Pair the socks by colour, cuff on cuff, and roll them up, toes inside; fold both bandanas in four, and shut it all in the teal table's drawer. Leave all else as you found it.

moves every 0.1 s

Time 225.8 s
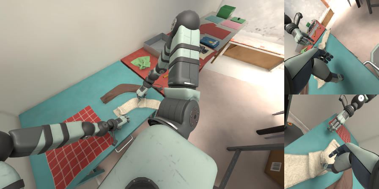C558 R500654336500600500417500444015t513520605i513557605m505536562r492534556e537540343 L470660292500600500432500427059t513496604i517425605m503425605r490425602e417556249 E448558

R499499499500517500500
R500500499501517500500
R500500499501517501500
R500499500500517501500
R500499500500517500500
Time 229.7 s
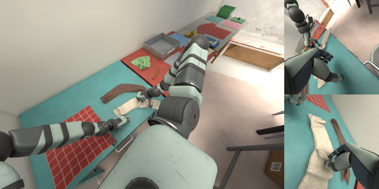C558 R498666336500600500408500539004t513527604i513552605m505536562r492534556e557559344 L470660292500600500432500427059t513496604i517425605m503425605r490425602e417556249 E448558

Rt500504500i501495500
Rt500504500i501495500
Rt500504500i501495500
Rt500504500i500495500
Rt500504500i501495499
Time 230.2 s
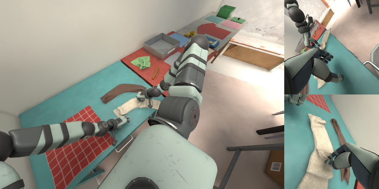C558 R498666337500600500408500539000t513532605i514545606m505536562r492534556e557559344 L470660292500600500432500427059t513496604i517425605m503425605r490425602e417556249 E448558

Rt500505500i501494498
Rt500506500i500497499
Rt501508498i501493498
Rt501514495i502489496m500500498r500500498
Rt502517494i503485494m500500497
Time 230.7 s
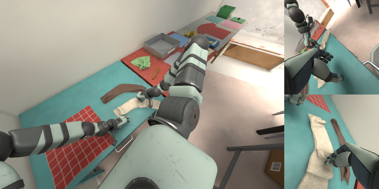C558 R498666337500600500408500539000t512531606i515543605m505536562r492534555e557559344 L470660292500600500432500427059t513496604i517425605m503425605r490425602e417556249 E448558

Rr500500497
Rt501517494m500500497
Rm500500497r500500498
Rr500500498
Rm500500497r500500498
Rr500500498
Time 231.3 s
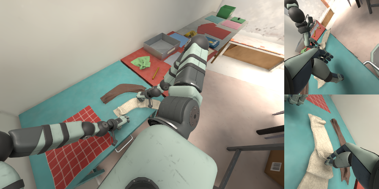C558 R498666337500600500408500539000t512531606i514543605m505537556r492534551e557559344 L470660292500600500432500427059t513496604i517425605m503425605r490425602e417556249 E448558

Rm500500498r500500498
R501498498m500500498r500500498
R501492497500498500500r500501498
R501487497500497500500m500501498
R501484497500496500500r500501499
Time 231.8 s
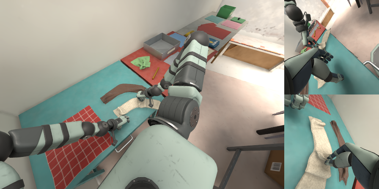C558 R498662336500600500407500537000t512531606i514543605m505537553r492535548e555555344 L470660292500600500432500427059t513496604i517425605m503425605r490425602e417556249 E448558

R502484497500496500500r500501499
R502484497500496500500
R503484496500496500500r500501499
R507483496500495500500
R511483494500493500500
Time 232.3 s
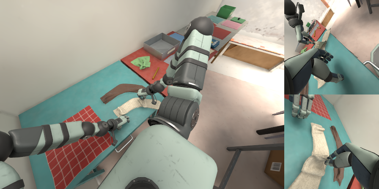C558 R501654335500600500404500528000t512531606i514543605m505538553r492536547e551544341 L470660292500600500432500427059t513496604i517425605m503425605r490425602e417556249 E448558

R513484494500492500500e486477493
R513484493500492500500e486478492
R512484493500492500500e487480492
R512485494500493500500e485482493
R508490496e489490496
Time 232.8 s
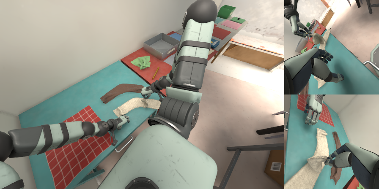C558 R507645332500600500401500515000t512531606i514543605m505538553r492536547e544532337 L470660292500600500432500427059t513496604i517425605m503425605r490425602e417556249 E448558

R503496498500499500500
hold
R500500499
hold
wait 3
R501500499
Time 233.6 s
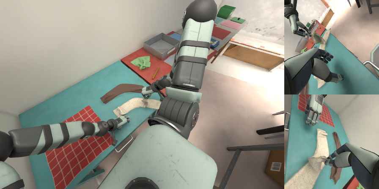C558 R507645332500600500401500515000t512531606i514543605m505538553r492536547e543531336 L470660292500600500432500427059t513496604i517425605m503425605r490425602e417556249 E448558

R507502499501499501500
R514505499501499503500e507511505
R517506500501500504500e505514508
R517507500500500504500e508514507
R516507500500500504500
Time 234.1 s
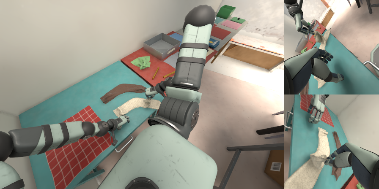C558 R514648333495600501401495514000t512531606i514543605m505538553r492536547e546536339 L470660292500600500432500427059t513496604i517425605m503425605r490425602e417556249 E448558

R516507499501500504500
R519509498502501506500
R520513497502503509500
R521515497502504510500
R521515497502504509500
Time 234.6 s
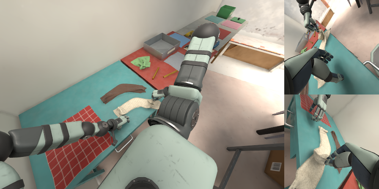C558 R523654332481598504403481517000t512531606i514543605m505538553r492536547e559549340 L470660292500600500432500427059t513496604i517425605m503425605r490425602e417556249 E448558

R520514496502504509500
R519514496502503509500
R517514496502503509500
R514512497502504508500
R512511497502504507500
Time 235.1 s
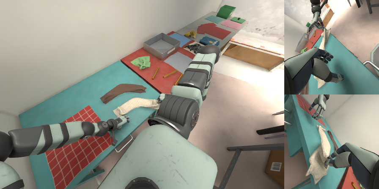C558 R532662331466594509409465523000t512531606i514543605m505538553r492536547e571567337 L469660292500600500432500427059t513496604i517425605m503425605r490425602e417556249 E448558

R512512497502504507500
R512512497502504507500
R511511497502504507500
R507506498
hold
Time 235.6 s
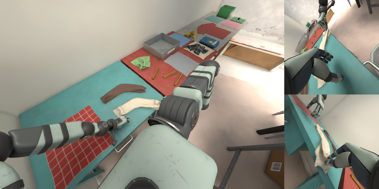C558 R537668331456589514416454527000t512531606i514543605m505538553r492536547e577580332 L469660292500600500432500427059t513496604i517425605m503425605r490425602e417556249 E448558

R500499499501500500500
R499499499
hold
hold
Rt502516494
R501500498499500500500t501506498i501497499m500500502r500499502
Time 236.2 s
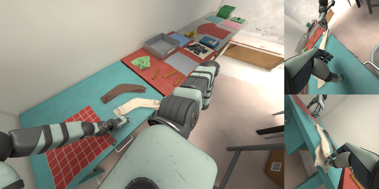C558 R537668331456588515416453527000t512531606i514543605m505538553r492536547e577580332 L469660292500600500432500427059t513496604i517425605m503425605r490425602e417556249 E448558

R501500497499500499500t501486500i499517502m500499506r500499504
Rt500474499i498531500r500497506
R501499498t500471499i498533499m500500505r500498506
R502499497500500499500t500480498i499521498m500501503r500499505
Rt500491499m500500504
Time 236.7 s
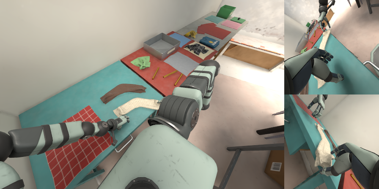C558 R538668330457589514415455528039t513504605i512575605m505537560r492533555e577580332 L469660292500600500432500427059t513496604i517425605m503425605r490425602e417556249 E448558

R501499498499500499500
R500497498499500498500
R500494498
R500492499500500498500
R499491499499500497500
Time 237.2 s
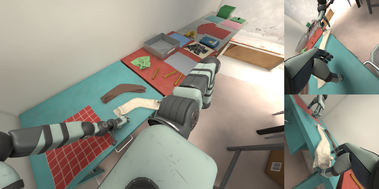C558 R538666330460591513414458528041t512502605i512576605m505537563r492534555e576577334 L469660292500600500432500427059t513496604i517425605m503425605r490425602e417556249 E448558

R497490502499496495500
R495490506499491493500
R494490508499489491500
R494490507500489491500
R493489507500488491500
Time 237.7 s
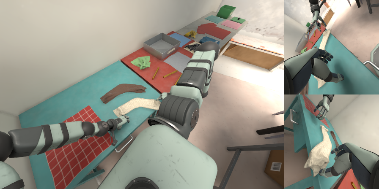C558 R536661333473596506405472513041t512502605i512576605m505537563r492534555e568563339 L469660292500600500432500427059t513496604i517425605m503425605r490425602e417556249 E448558

R494489507499488491500
R494489507499489491500
R493490506499489492500
R493490507499489492500
R494490507499490492500
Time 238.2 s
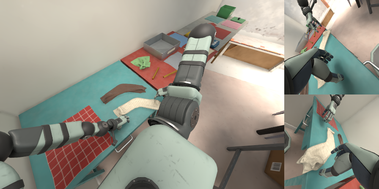C558 R533656337486599500401486494041t512502605i512576605m505537563r492534555e555548341 L470660292500600500432500427059t513496604i517425605m503425605r490425602e417556249 E448558

R496494503500494495500
R499498500500498498500
R500499499
hold
hold
Rt500499500i501502500m500500503r500500501
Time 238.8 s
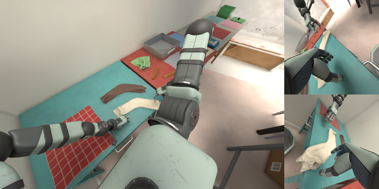C558 R532655338491600498401491489041t512502605i512576605m505537563r492534555e551545342 L470660292500600500432500427059t513496604i517425605m503425605r490425602e417556249 E448558

Rt500495500i502506500m499502517r500499511
Rt500490499i504509500m498519535r499510535
Rt500489499i504510499m498546538r498537545
Rt500492499i503508499m499546526r498552536
Rm500536509r499544515
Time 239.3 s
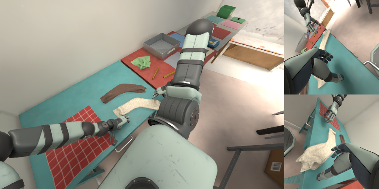C558 R532655338491600498401491489076t512491604i517587604m503572605r490562602e551545342 L470660292500600500432500427059t513496604i517425605m503425605r490425602e417556249 E448558

Ri501502500m500518501r500526501
Rr500512498
hold
R499500497500499501500m500501499
R496504493498498502500
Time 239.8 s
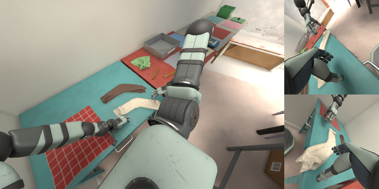C558 R532655338491600498401491489081t512490603i518589604m503590606r490589602e552545342 L470660292500600500432500427059t513496604i517425605m503425605r490425602e417556249 E448558

R492508487495498504500
R489512482493497506500
R485514478492496508500
R482515474491497510500e513530503
R480515470489497513500e517535501
